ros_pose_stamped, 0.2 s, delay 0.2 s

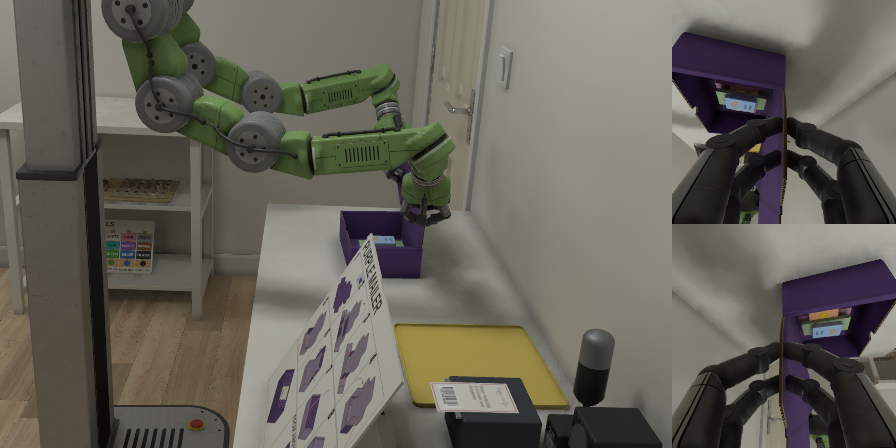R 628 -141 158, 17 66 -73, -97 24 -1, 0, tips 19 -7 144, 18 5 143, -18 6 144, -18 -6 144. L 630 136 159, 17 -66 -74, 97 23 1, 0, tips 18 5 146, 18 -6 146, -18 -7 145, -18 5 145. Base. Camera 280 -1648 689, 10 93 -34, 99 -9 5
right_pose: {position: {x: 0.6276, y: -0.1413, z: 0.1579}, orientation: {x: -0.575, y: 0.732, z: 0.223, w: 0.291}}
right_gripper: {position: 0.0000}
right_thumb: {thumb_x: 0.0186, thumb_y: -0.0074, thumb_z: 0.1435}
right_index: {index_x: 0.0184, index_y: 0.0047, index_z: 0.1430}
right_middle: {middle_x: -0.0184, middle_y: 0.0059, middle_z: 0.1436}
right_ring: {ring_x: -0.0184, ring_y: -0.0061, ring_z: 0.1437}
left_pose: {position: {x: 0.6299, y: 0.1358, z: 0.1585}, orientation: {x: 0.578, y: 0.731, z: -0.222, w: 0.288}}
left_gripper: {position: 0.0000}
left_thumb: {thumb_x: 0.0181, thumb_y: 0.0054, thumb_z: 0.1455}
left_index: {index_x: 0.0184, index_y: -0.0065, index_z: 0.1458}
left_middle: {middle_x: -0.0184, middle_y: -0.0072, middle_z: 0.1455}
left_ring: {ring_x: -0.0184, ring_y: 0.0048, ring_z: 0.1455}
base: {forward: 0.0000, left: 0.0000, turn_left: 0.000}

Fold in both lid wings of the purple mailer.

right_pose: {position: {x: 0.6159, y: -0.1379, z: 0.1573}, orientation: {x: -0.468, y: 0.801, z: 0.173, w: 0.332}}
right_thumb: {thumb_x: 0.0186, thumb_y: 0.0185, thumb_z: 0.1267}
right_index: {index_x: 0.0184, index_y: -0.0314, index_z: 0.1143}
right_middle: {middle_x: -0.0184, middle_y: -0.0316, middle_z: 0.1139}
right_ring: {ring_x: -0.0184, ring_y: 0.0323, ring_z: 0.1139}
left_pose: {position: {x: 0.6189, y: 0.1322, z: 0.1576}, orientation: {x: 0.474, y: 0.797, z: -0.176, w: 0.331}}
left_thumb: {thumb_x: 0.0182, thumb_y: -0.0255, thumb_z: 0.1233}
left_index: {index_x: 0.0184, index_y: 0.0370, index_z: 0.1095}
left_middle: {middle_x: -0.0184, middle_y: 0.0351, middle_z: 0.1112}
left_ring: {ring_x: -0.0184, ring_y: -0.0362, ring_z: 0.1115}
base: {forward: -0.0001, left: 0.0001, turn_left: 0.000}
